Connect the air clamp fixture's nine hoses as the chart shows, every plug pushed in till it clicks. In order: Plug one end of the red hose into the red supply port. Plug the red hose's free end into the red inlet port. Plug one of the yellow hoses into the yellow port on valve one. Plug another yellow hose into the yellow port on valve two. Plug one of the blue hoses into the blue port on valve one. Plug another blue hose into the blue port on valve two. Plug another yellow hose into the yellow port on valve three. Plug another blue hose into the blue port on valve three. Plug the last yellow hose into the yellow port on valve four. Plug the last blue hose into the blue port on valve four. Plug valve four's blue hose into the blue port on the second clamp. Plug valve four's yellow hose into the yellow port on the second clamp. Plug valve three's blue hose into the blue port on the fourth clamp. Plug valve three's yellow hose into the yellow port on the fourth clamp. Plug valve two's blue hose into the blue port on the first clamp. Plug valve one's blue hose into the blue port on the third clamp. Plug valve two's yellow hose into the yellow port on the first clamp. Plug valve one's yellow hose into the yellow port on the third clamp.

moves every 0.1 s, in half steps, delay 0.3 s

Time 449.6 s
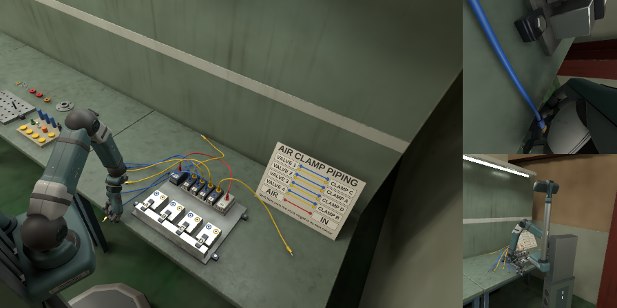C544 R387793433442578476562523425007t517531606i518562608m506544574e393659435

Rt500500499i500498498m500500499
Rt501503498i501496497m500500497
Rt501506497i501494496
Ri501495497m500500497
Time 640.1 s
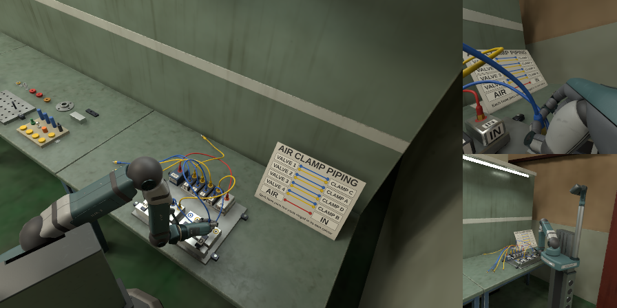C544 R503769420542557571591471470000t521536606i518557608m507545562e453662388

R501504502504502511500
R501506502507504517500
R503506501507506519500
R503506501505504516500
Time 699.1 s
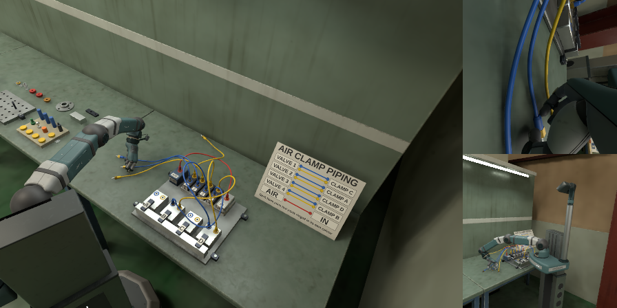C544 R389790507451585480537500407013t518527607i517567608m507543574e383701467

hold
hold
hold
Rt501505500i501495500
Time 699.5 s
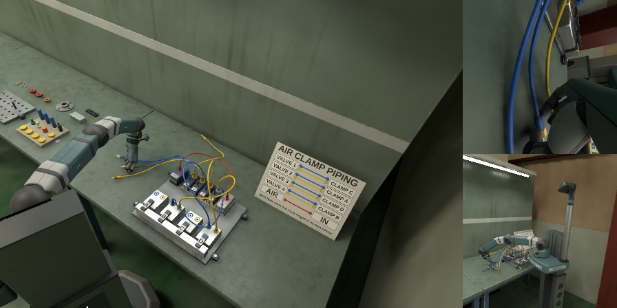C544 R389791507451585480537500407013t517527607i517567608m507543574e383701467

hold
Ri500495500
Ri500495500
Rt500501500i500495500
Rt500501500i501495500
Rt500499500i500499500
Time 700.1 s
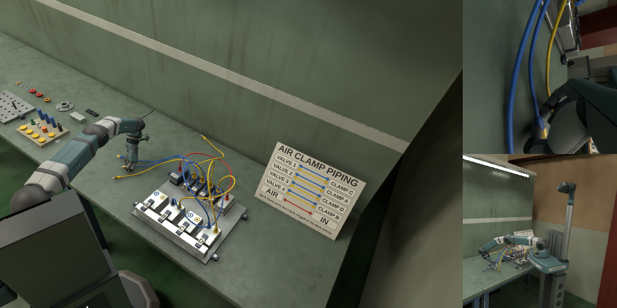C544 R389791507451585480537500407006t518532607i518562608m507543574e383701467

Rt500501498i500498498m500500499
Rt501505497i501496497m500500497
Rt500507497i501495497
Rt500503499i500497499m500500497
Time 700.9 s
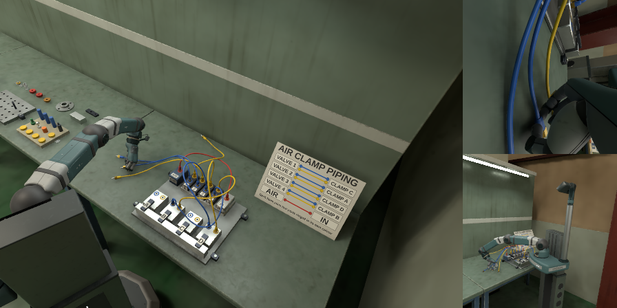C544 R389791507451585480537500407002t518533606i519557607m507543571e383701467

R500488500t501504498i501495498m500501498
R500464500t501508496i502492496m500501498
R502442499503498501500t501509495i502491495m500501498
R505424497508498502500t501510495i502490495m500501498
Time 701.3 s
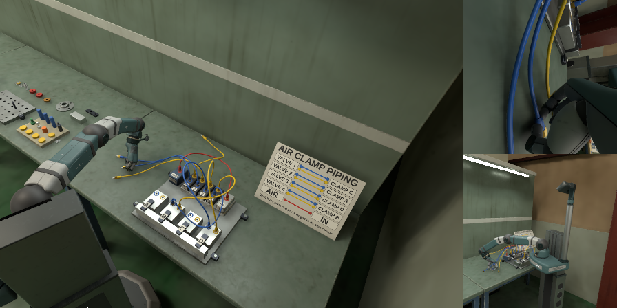C544 R389791507451585480537500407002t518534606i518558608m507543567e383701467

R510424494518496503500t501511495i501489495m500501498
R516440491527494503500
R519454489534492503500t502513493i502488493
R522462490536490502500t502516491i503486491m500500499
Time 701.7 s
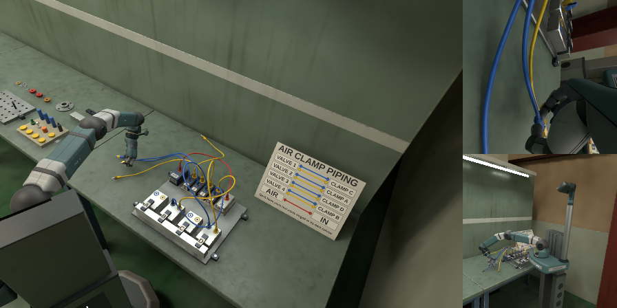C544 R389779507451585483538503408002t518534606i520557607m507545565e383688466

R521464488535490501500t502518490i503484490
R519464489534490499500t502520488i504483488
R518464492533490497500t503521487i504481487
R518466492535488496500t502517489i503484489
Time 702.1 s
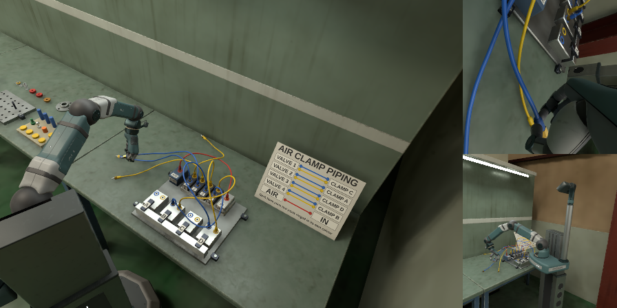C544 R394769506449586501543526414002t518534606i519556608m507545563e385664458

R519466489534488494500t502514492i503487492m500500499
R519466489533488493500t501510495i502490495
R520466491533488490500t501509495i502491495
R520466491533488490500
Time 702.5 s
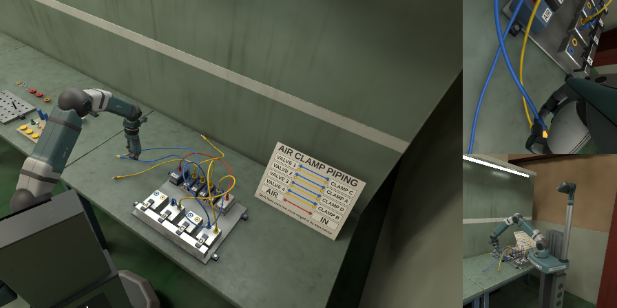C544 R399761504450584519550546427001t518535606i519556608m507545563e385647447

R519464489532488488500m500500501
R519466489531488487500
R522466490530486485500
R522466490529486483500
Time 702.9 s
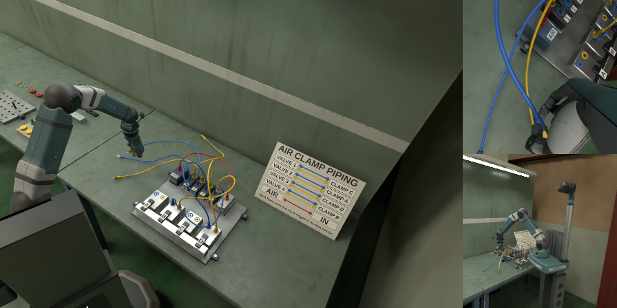C544 R403753503453581535560559446002t518534606i519556608m507545562e384635435

R522466490528488481500
R522468490528488481500
R522468490528488480500
R522466490527490478500
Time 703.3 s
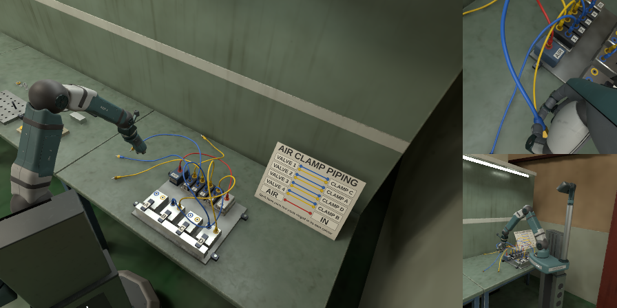C544 R408746501457576549572562467002t518534606i519556608m507545563e382627424

R522466490527490478500
R520468491526490476500
R520468491525490474500t502511495i502490494
R521468493524490473500t501510495i501491494
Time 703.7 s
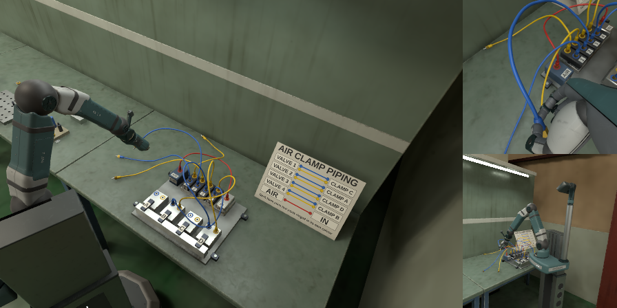C544 R413738499463570561583555487002t518534606i519556608m507545563e379622415

R523468492524492473500
R522470490524494473500t502510495
R520468491523494471500i502491495
R518468492520494470500t502512494i502489494
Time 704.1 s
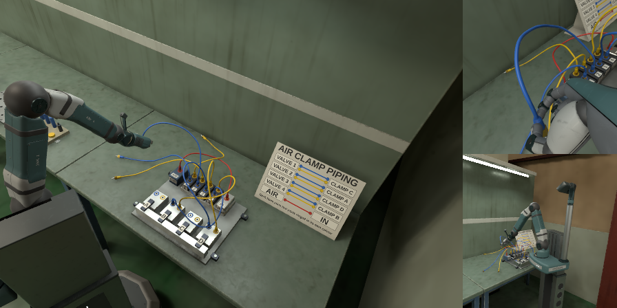C544 R417731498471564571592538503001t518534606i521556608m507545563e378620409

R518470492520496470500t502514492i503487492
R517474493519496473500t502516491i503485491
R515480494515498478500t502518489i504484489
R511484496511498482500t502520488i504482488
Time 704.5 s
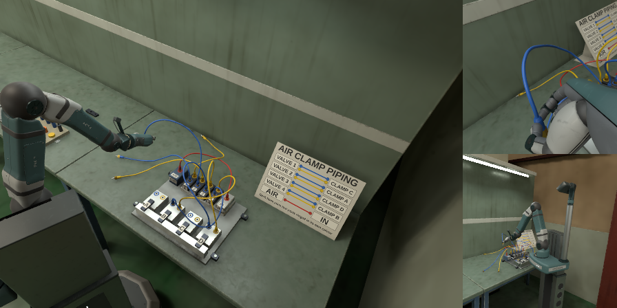C544 R422723496481557580598516512002t519534606i519556608m507545563e377619406

R508490498506500490500
R502496499502500496500t501515491i503486491m500500499
Rt500511494i502489494m500500498
R500500500t501509495i502491495m500500499
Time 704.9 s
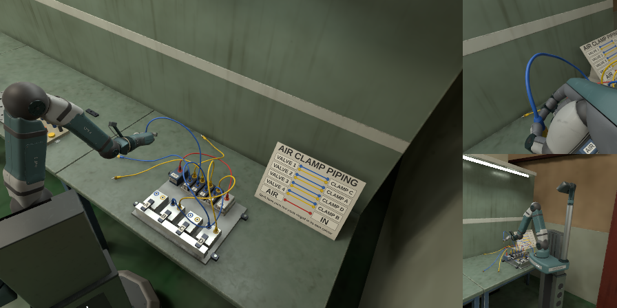C544 R426718495489551585599497515001t519535606i519556607m507545563e379620407

hold
Rm500500501
hold
B497500500
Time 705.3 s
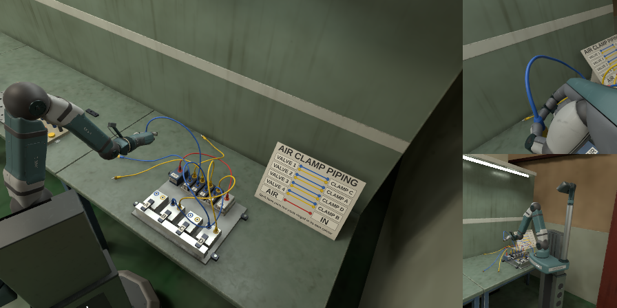C544 R426718495490550586599495515001t519534606i519556608m507545561e379620407

B486500500
B470500500
B456500500
B449500499
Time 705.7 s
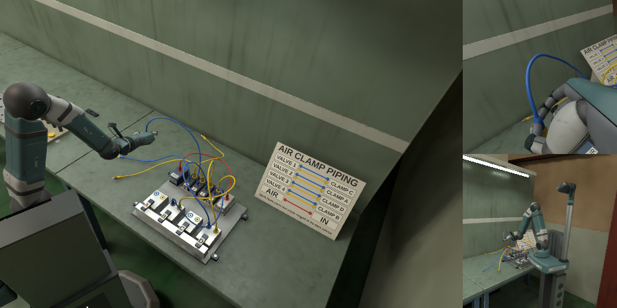C544 R426718495490550586599495515002t519534606i520556608m507545562e379620406

B450500499
B457500500
B470500500
B486500500
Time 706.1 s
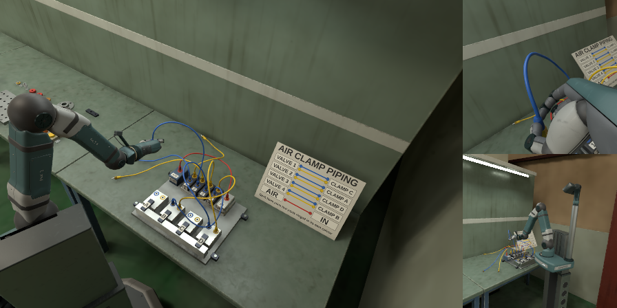C544 R435718483490550586599495515002t519534606i520556608m507545562e389620393

hold
hold
hold
hold
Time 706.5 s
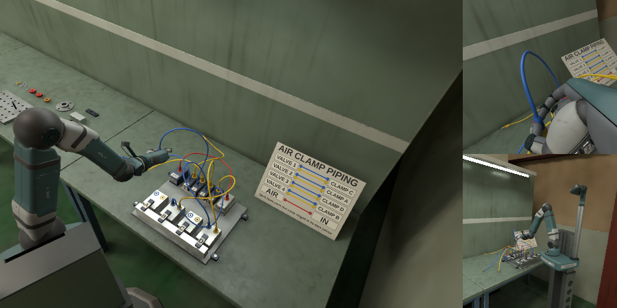C544 R445717470490550586599495515002t519534606i520556608m507545562e398620382

hold
hold
R498502501
R483510503500496500500
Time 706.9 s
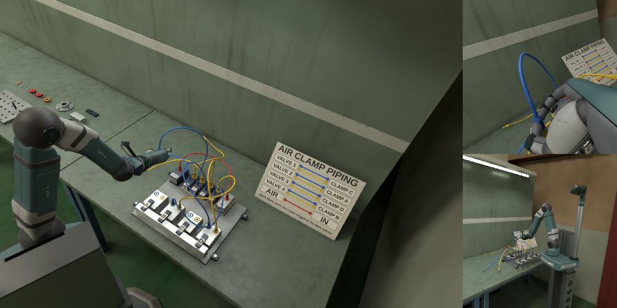C544 R445718470490550586599495515002t519534606i520556608m507545562e397620382

R467524507499492498500
R470548504497492499500
R481572495496496500500
R493586488495498499500
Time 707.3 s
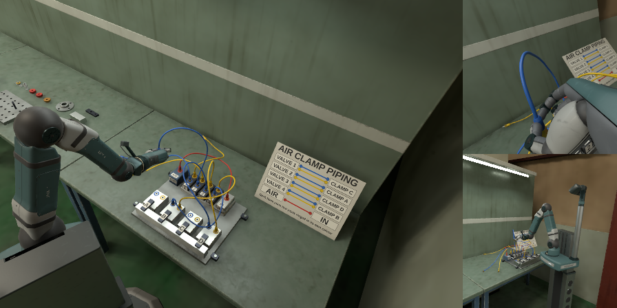C544 R444718470489550586599495515002t519534606i520556608m507545562e397620383

R500590484495500499500
R502586483495502499500
R501582481
R498576480497502499500
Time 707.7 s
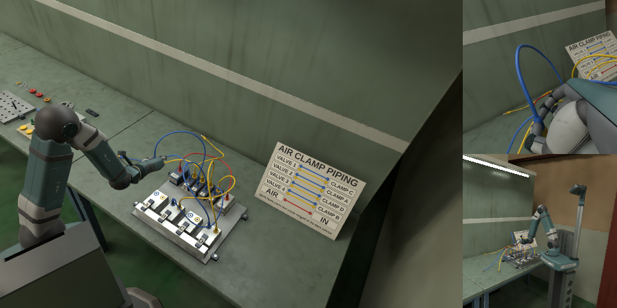C544 R439733470486553584598495519002t519534606i520556608m507545562e404626394

R496570481
R494564482
R493560483
R493550488
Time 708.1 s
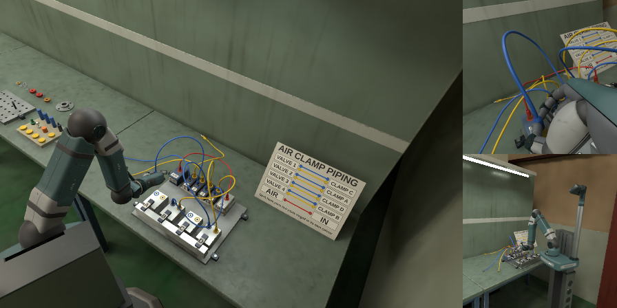C544 R439749466487555582598495519002t519534606i520556608m507545562e413638409

R495538491
R499520494
R500506496
R499500498
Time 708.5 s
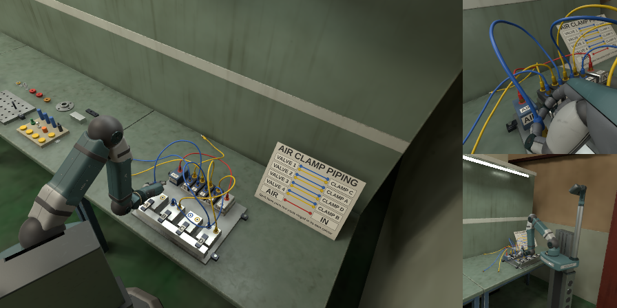C544 R437764462488556582598495518002t519534606i520556608m507545562e420651418

hold
hold
hold
hold
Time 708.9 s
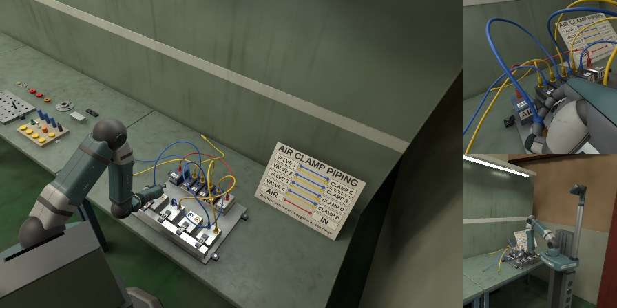C544 R437767461488556582598495518002t519534606i520556608m507545562e421654419

R503508501504502500500
R504518500510502497500
R503520498510502497500
R503516498508502498500
R502512499
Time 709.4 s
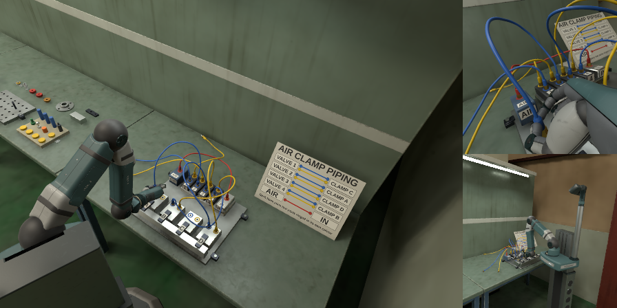C544 R437768462488554583598494518002t519534606i520556608m507545562e421655420

R500510500
R500510500
R501510497
R501508497t500510496i501489494
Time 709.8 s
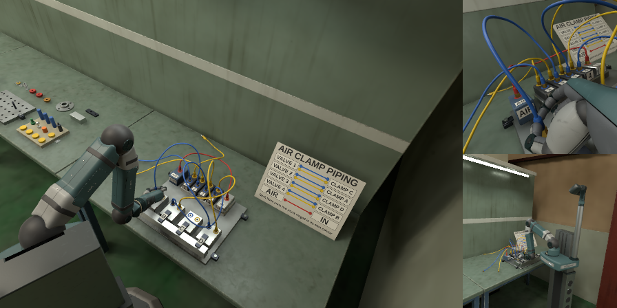C544 R438771461490550586598492516002t519534606i520556608m507545562e424663423

Rt500512494i501488492
Rt500515493i502486491
R499504498t501517491i503484489
Rt501519490i502483488
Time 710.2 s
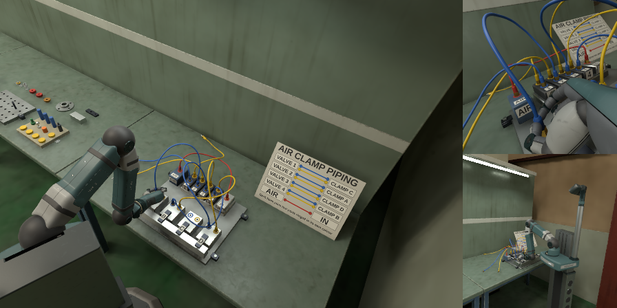C544 R438772461490550586598491516002t520534606i519556607m507545562e425664424

Rt501520488i503481486
hold
R499506498503500498500
R498510497509500492500
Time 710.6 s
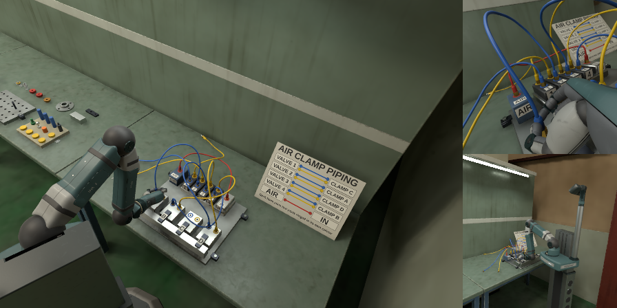C544 R438773461490550586598491516001t519534606i519556607m507545562e425665424

R498514497507498489500
R499516498504498486500
R499520498502498487500
R499522498501498490500
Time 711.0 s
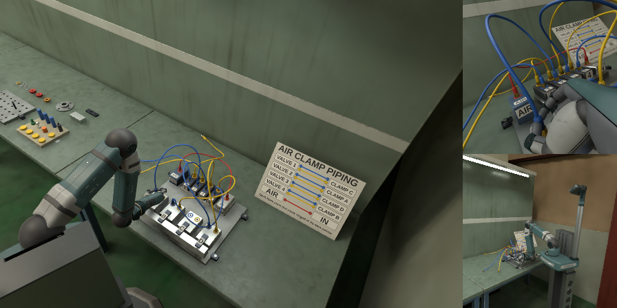C544 R438773461492547588598487516001t520535606i519556607m507545562e426668425

R499524498499498494500i503482488
R499522498500500496500
hold
hold
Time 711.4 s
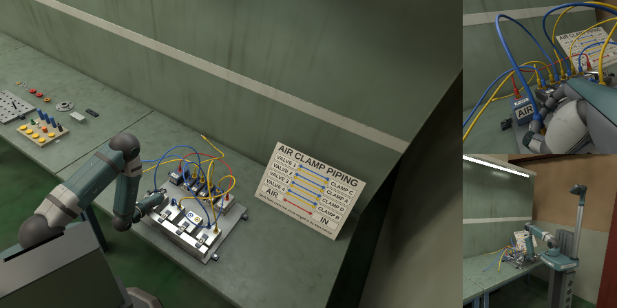C544 R438775461495546589596478517000t523535605i519556607m507545562e427674427

R501500502
hold
hold
hold
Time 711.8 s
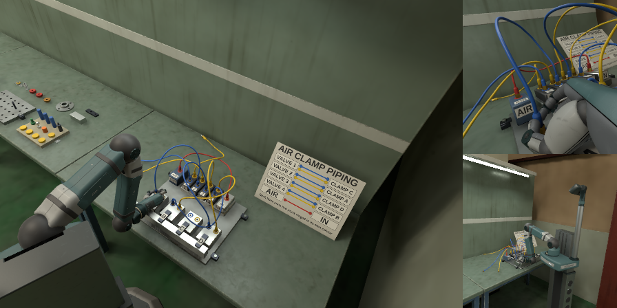C544 R438776461495546588596476517000t524536605i519556607m507545562e427676427

hold
hold
Rt498511494i502489494
R501502502t500501500i500499500
Rt500498500i500502500
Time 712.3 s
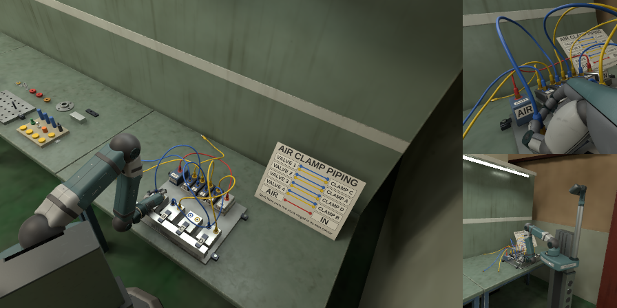C544 R438775461495546589596476517000t524536606i519556607m507545562e427675427

Rt500496501i500504500
Rt498493500i499509500m500499502
Rt496492501i499509500m500498507
Rt494494500i499506500m500498507
Rt495499500m500499507
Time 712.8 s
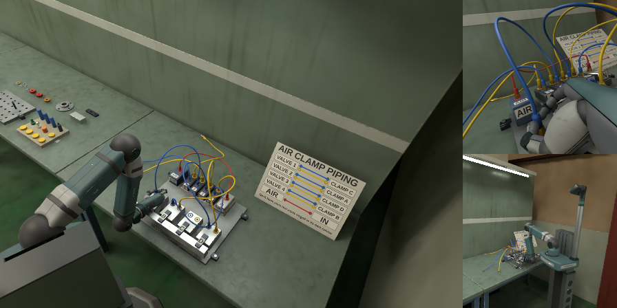C544 R439775461495546589596476517004t524533606i519558607m507545562e427675427

Rm499500506
Rt499502500
R500500500
hold
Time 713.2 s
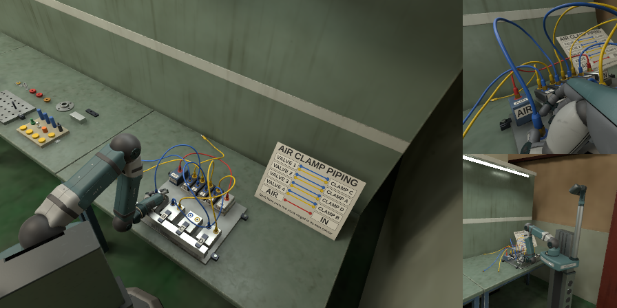C544 R439775461495546589596477517014t518526606i518567608m507543570e427675427

hold
R501480486500502500500
R505458476500504500500
R512436493
R520418519502502499500
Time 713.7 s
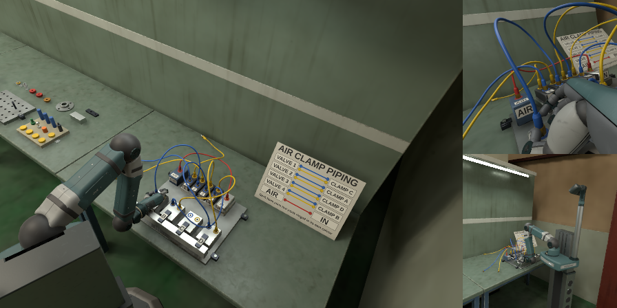C544 R438775461495546589596477517013t518527606i518567608m506543574e427675427

R525406532500500500500
R524402534
R521400532498500504500
R517398529497500506500
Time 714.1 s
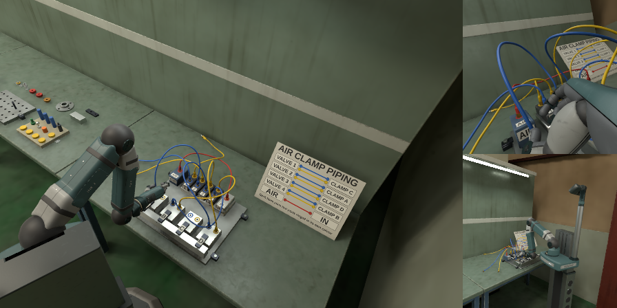C544 R441762460497546589596476515013t518527606i518567608m506543574e425661421

R509396520496500509500
R501392509494500510500
R497390502494500510500
R494392501494502513500
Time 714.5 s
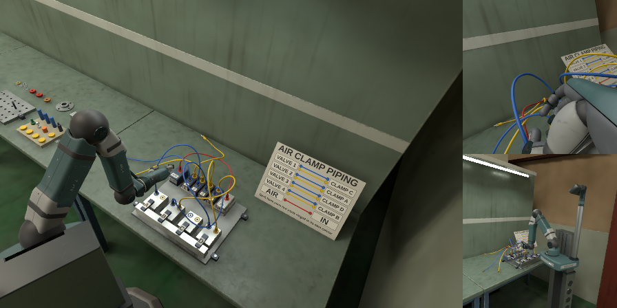C544 R446737468496547588597480515013t518527606i518567608m506543574e414637406

R489396497490502519500
R481402490486502524500
R476422486484504528500
R475446489481504532500
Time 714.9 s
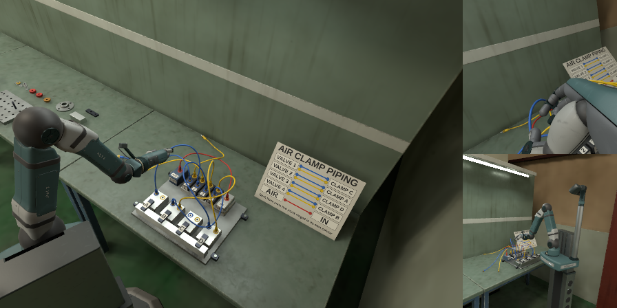C544 R445717469492550586598488515013t518527606i518567608m506543574e398620382

R478468494479506533500
R482486497479506531500
R482496501478506529500
R483498507478508529500
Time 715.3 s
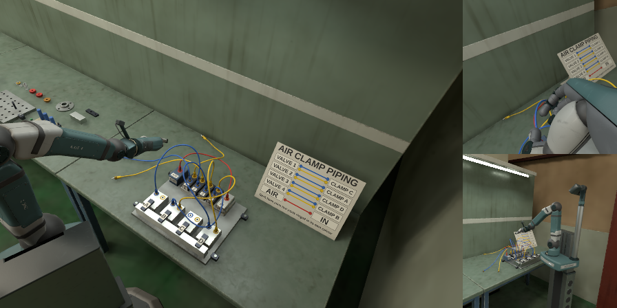C544 R439699466482558580598514512013t518527606i518567608m506543574e383615360

R486502508478510529500
R486506508477510527500
R484512509477510527500
R484518509476512526500t499498500i499502500
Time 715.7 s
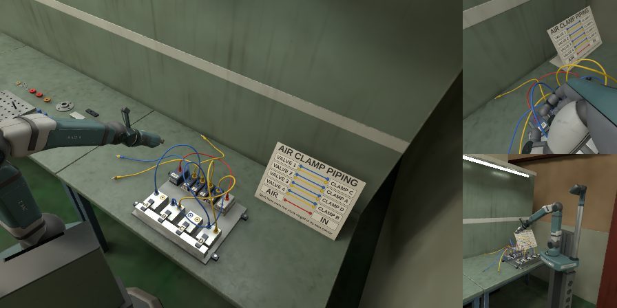C544 R436698466473565571593537502013t518527606i518567608m506543574e381615358

R485526511475512524500
R485530511475512524500
R484538509474512522500t500499500
R484544509473514520500
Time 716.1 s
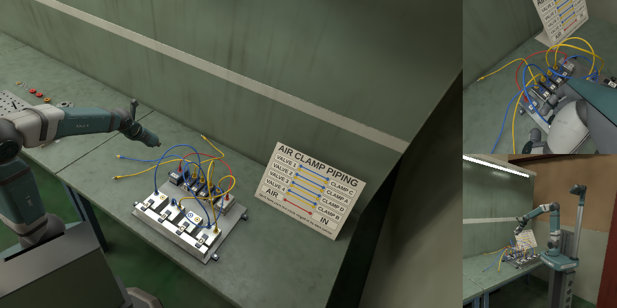C544 R432701467465571562583554486014t517526606i517568608m506543574e385615364

R484548509473514520500
R484552509472514519500
R484554509472514516500
R484554509471514514500
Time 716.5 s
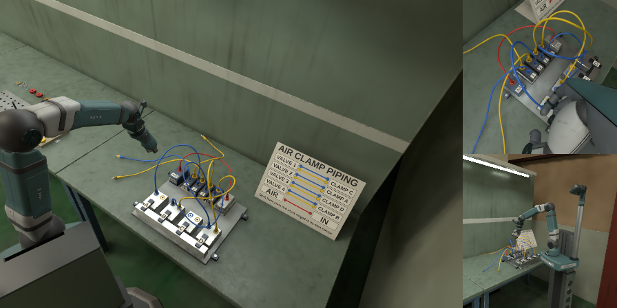C544 R429710469459576551571561466016t517525606i517569608m506543574e390617375

R485554511469514513500
R485554511469514513500
R484554509468514512500
R484554509468514509500
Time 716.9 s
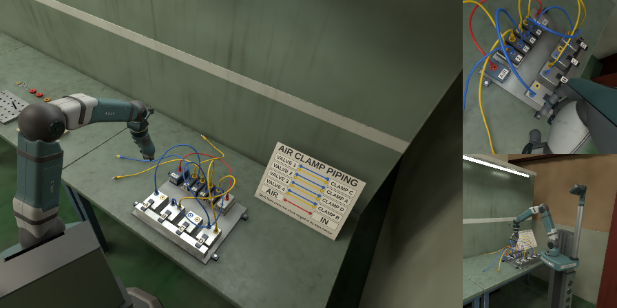C544 R425722470454580538559559445016t517525606i517569608m506543574e396622389

R484554509467514507500
R487554510467512507500
R487554510466512506500
R484554509465512504500
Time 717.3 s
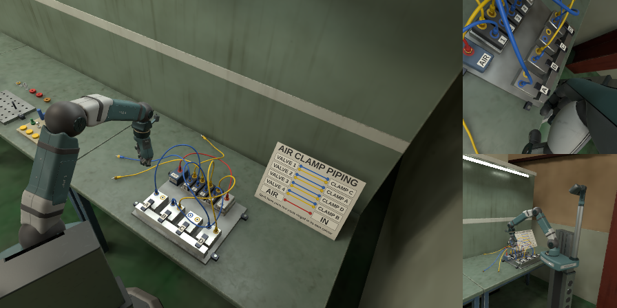C544 R421734472451584523547547426016t517525606i517569608m506543574e401631405

R484554509466512501500
R487554510466510501500
R487550510468508500500
R488546507469508499500
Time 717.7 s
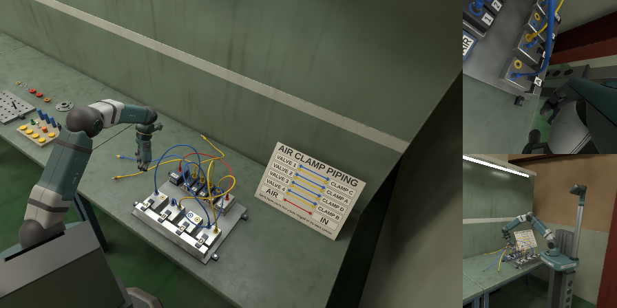C544 R418744473450586507539530413016t517525606i517569608m506543574e404645420

R491536505478506499500
R495524503486504499500
R498512501493502500500
hold
